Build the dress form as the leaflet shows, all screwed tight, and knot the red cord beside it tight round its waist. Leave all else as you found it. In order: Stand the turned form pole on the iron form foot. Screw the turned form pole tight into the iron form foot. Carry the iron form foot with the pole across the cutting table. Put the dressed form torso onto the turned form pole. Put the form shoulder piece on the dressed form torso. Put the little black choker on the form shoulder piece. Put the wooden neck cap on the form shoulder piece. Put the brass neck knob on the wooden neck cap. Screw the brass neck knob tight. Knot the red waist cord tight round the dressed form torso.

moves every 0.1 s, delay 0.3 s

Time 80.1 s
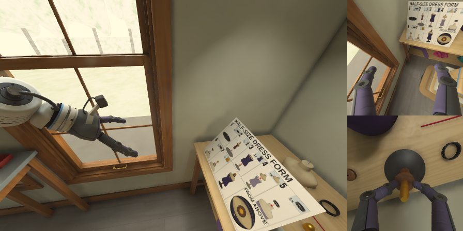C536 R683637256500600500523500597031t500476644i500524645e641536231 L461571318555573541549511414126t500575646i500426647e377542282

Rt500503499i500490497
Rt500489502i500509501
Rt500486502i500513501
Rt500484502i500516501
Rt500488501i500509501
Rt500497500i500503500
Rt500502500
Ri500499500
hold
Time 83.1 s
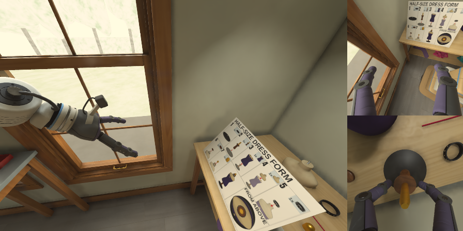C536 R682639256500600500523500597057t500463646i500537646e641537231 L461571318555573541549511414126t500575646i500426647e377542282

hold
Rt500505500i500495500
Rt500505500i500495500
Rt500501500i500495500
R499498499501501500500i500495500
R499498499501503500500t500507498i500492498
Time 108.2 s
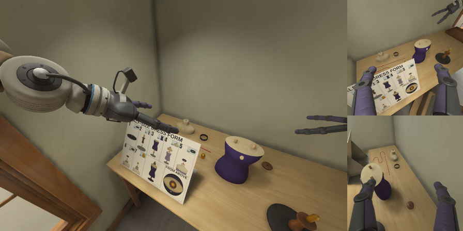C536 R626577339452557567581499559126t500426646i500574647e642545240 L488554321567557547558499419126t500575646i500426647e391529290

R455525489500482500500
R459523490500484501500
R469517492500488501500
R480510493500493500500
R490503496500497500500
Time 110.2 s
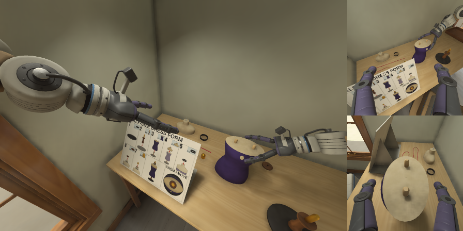C536 R581608337427557537546500589126t500426646i500574647e638558253 L488554321567557547558499419126t500575646i500426647e391529290

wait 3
Rt500505500i500495500
hold
hold
Rt500503499i500496499
Rt500503500i500496500
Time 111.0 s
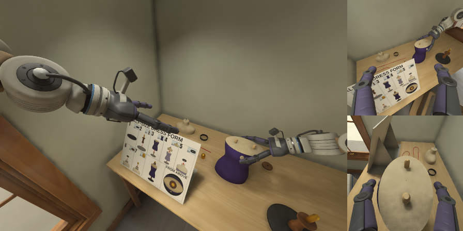C536 R578611338427557537546500589126t500427646i500573647e637560256 L488554321567557547558499419126t500575646i500426647e391529290

Rt500503500i500496500
Rt500503500i500495500
Rt500503500
Rt500503500i500496500
Rt500498500i500496500
Rt500498500i500496500
Ri500496500
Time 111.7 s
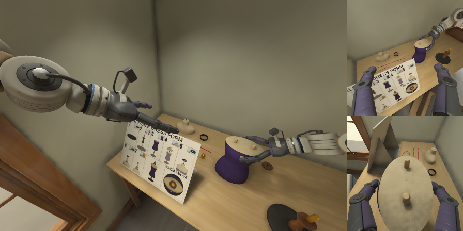C536 R578611338427557537546500589110t500435646i500561647e637560256 L488554321567557547558499419126t500575646i500426647e391529290

Ri500496500
Ri500495500
hold
Rt500507501i500493501
Rt500521502i500475500
Rt500535501i500455494
Rt500540499i500444488
hold
Rt500540497i500443486
hold
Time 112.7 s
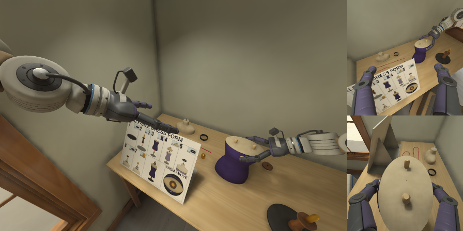C536 R578611338427557537546500589101t500437646i500555647e637560256 L488554321567557547558499419126t500575646i500426647e391529290

hold
Ri500444487
hold
hold
hold
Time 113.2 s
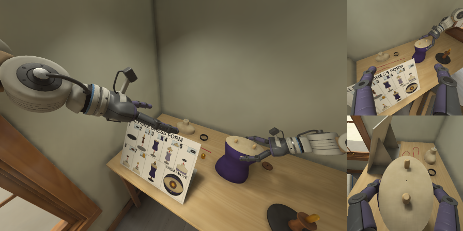C536 R578611338427557538546500589099t500439646i500555647e637560256 L488554321567557547558499419126t500575646i500426647e391529290

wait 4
Rt500522501i500467498
Rt500502500i500497500
Rt500498500i500502500
Rt500496500i500503500
Rt500492500i500507501
Rt500489500i500517500
Rt500492500i500518499
Rt500495500i500510500
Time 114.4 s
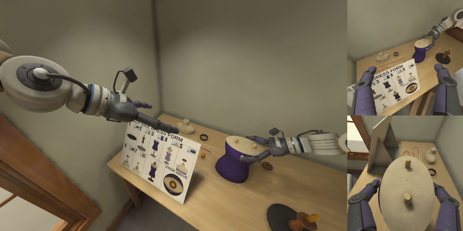C536 R578611338427557537546500589108t500436646i500560646e637560256 L488554321567557547558499419126t500575646i500426647e391529290

Ri500500501
Ri500496501
hold
hold
hold
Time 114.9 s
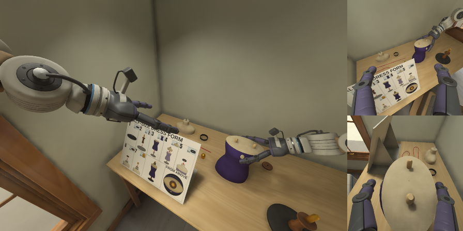C536 R578611338427557537546500589126t500425646i500576647e637560256 L488554321567557547558499419126t500575646i500426647e391529290

hold
R501496497
R505493495
R508490494
R512486492
R515483490
R516482490
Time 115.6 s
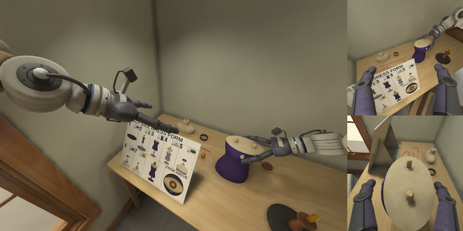C536 R580609337427557538546500589126t500425646i500574647e638559255 L488554321567557547558499419126t500575646i500426647e391529290

R515482490
R515483490
R514484491
R510487493
R506491494
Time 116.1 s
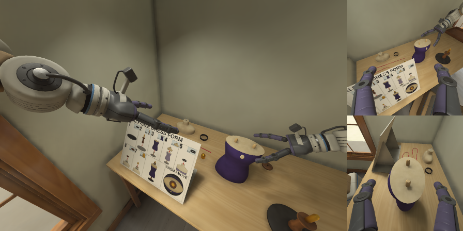C536 R589601332427557538546500589126t500425646i500574647e640554249 L488554321567557547558499419126t500575646i500426647e391529290

R503495497
R501497498
hold
hold
R496501500
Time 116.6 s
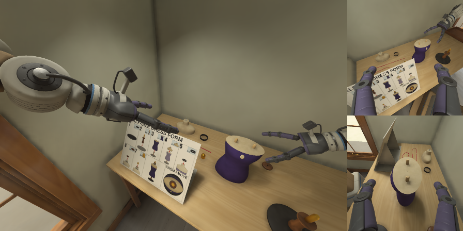C536 R594596330427557537546500589126t500425646i500574647e641551246 L488554321567557547558499419126t500575646i500426647e391529290

R493505503
R489509506500501500500
R486513508
R483516510
R482517511
R483515510
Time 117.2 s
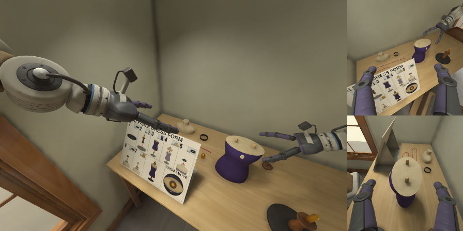C536 R591599332427557538546500589126t500425646i500574647e640552248 L488554321567557547558499419126t500575646i500426647e391529290

R486512507e496505512
R488510505e496504508
R490506504
R493504502
R496502501
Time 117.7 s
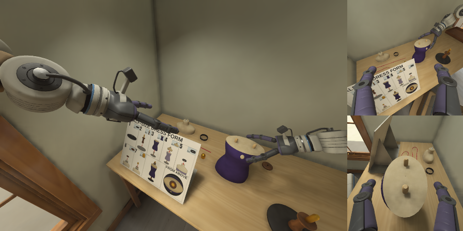C536 R583608337427557538546500589126t500425646i500574647e638557254 L488554321567557547558499419126t500575646i500426647e391529290

R497501500
hold
hold
hold
R499498499500501500500t500505500i500495500
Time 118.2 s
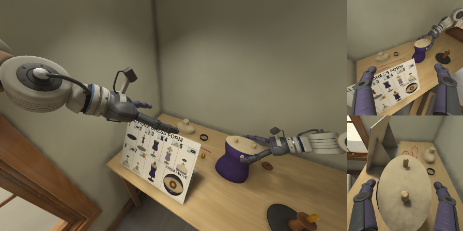C536 R580611339427557538546500589126t500425646i500574647e637559256 L488554321567557547558499419126t500575646i500426647e391529290

hold
Rt500505500i500495500
Rt500504500i500496500
Rt500504500i500496500
Ri500496500
Rt500498500i500496500
Ri500496499
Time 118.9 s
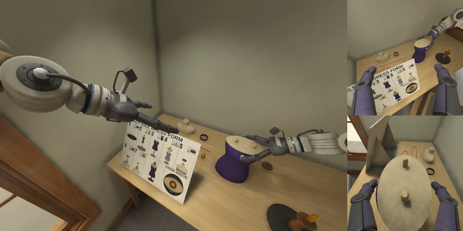C536 R580611339428557539547500588119t500432646i500567647e637559256 L488554321567557547558499419126t500575646i500426647e391529290

Ri500496499
Ri500496500
Ri500495500
R499498498i500494500
hold
Ri500495500
Ri500494500
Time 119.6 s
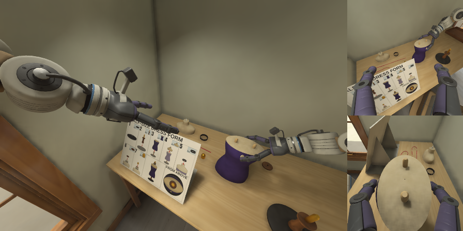C536 R580611339428557539547500588111t500430646i500558647e637559256 L488554321567557547558499419126t500575646i500426647e391529290

Rt500507501i500493501
Rt500520503i500475500
Rt500533502i500457494
Rt500540500i500444486
hold
Rt500541498i500443484
hold
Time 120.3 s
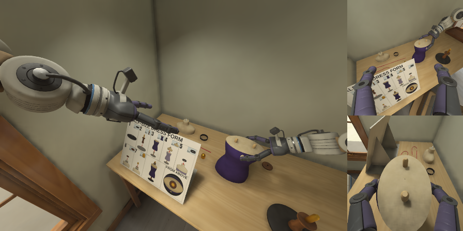C536 R580611339428557539547500588101t500434647i500553647e637559256 L488554321567557547558499419126t500575646i500426647e391529290

Ri500442484
Ri500443485
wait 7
Rt500524502i500464496
Rt500504501i500494501
Rt500498500i500502500
Rt500496500i500503500
Rt500493499i500508500
Rt500490500i500520500
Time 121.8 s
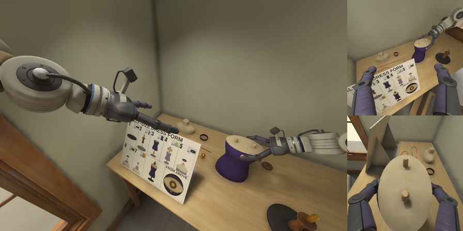C536 R580611339428557539547500588101t500436646i500554646e637559256 L488554321567557547558499419126t500575646i500426647e391529290

Rt500493500i500521499
Ri500511499
Ri500501500
Rt500501500i500496501
hold
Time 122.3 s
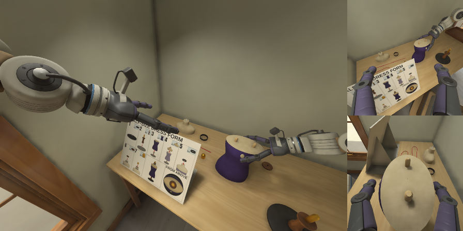C536 R580611339428557539547500588126t500425646i500574646e637559256 L488554321567557547558499419126t500575646i500426647e391529290

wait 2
R500497499
R501496498
R505493495
R509489493
R513484491
R515482490
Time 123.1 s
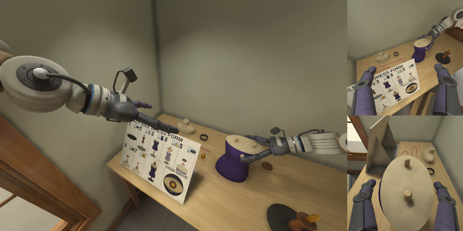C536 R580611339428557539547500588126t500426646i500574647e637559256 L488554321567557547558499419126t500575646i500426647e391529290

R516482489
R516482489
R516482490
R513484492
R509488493
